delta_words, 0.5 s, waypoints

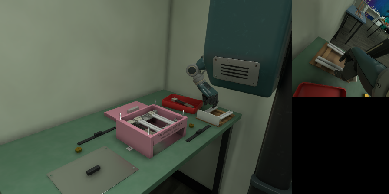R 373 457 1080, 10 98 14, 71 3 -70, 20, tips 15 22 124, 15 72 125, 7 43 74, -10 40 66, -21 39 59. Camera 1322, 1 36 93, 100 -3 0

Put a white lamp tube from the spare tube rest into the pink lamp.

R down 34 away 1 tipaway 0 open 1t500499500i500500500m500500499r500500500l500500500
